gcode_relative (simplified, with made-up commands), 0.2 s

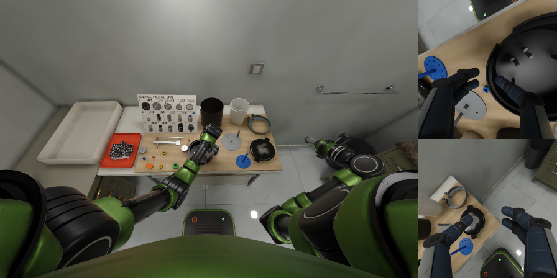R 424 -501 1182, 56 -26 -79, -63 -75 -20, 50, tips 0 -34 146, 12 33 147, -12 33 147. L 521 -22 931, -12 -27 -96, 40 87 -29, 27, tips 0 23 145, 12 -22 147, -12 -21 147. Base. Head 0 58. Camera 102 -2 1762, 53 0 -85, 0 -100 0

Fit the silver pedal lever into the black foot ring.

T1 G91 G1 X0.0 Y0.0 Z0.0 A0.0 B0.0 C0.0 S50.2
T2 G91 G1 X-0.3 Y-0.1 Z35.7 A-0.7 B-3.2 C-1.2 S27.8
